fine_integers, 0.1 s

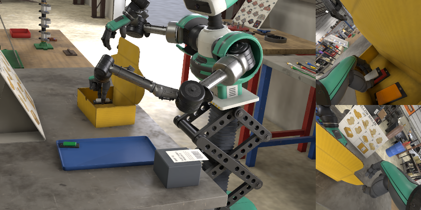R 476 -143 248, 1 -14 -99, 100 8 -1, 28, tips 15 26 124, 23 68 125, 6 69 125, -10 40 66, -21 40 59. L 563 35 75, -3 -15 -99, 13 98 -16, 21, tips 15 -28 124, 23 -64 125, 6 -64 125, -10 -43 56, -22 -41 51. Base. Camera 1019 1712 688, -36 -87 -34, -93 35 9
47602,-14312,24807,20633,22341,-1473,2782,1483,2564,12400,2328,6824,12510,649,6868,12498,-964,4038,6598,-2095,3958,5928,56340,3491,7547,-2020,-31051,2448,2109,1484,-2838,12414,2329,-6450,12549,600,-6445,12536,-978,-4279,5634,-2173,-4117,5116,0,0,0

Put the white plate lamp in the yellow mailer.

47581,-14243,24826,20633,22342,-1474,2774,1470,2565,12398,2328,6805,12506,652,6848,12479,-968,4053,6600,-2159,3948,5869,56374,3482,4305,-2010,-31095,2529,658,1643,-4617,11851,2217,-5591,12288,567,-5567,12168,-975,-4239,5697,-2163,-4091,5178,12,11,1
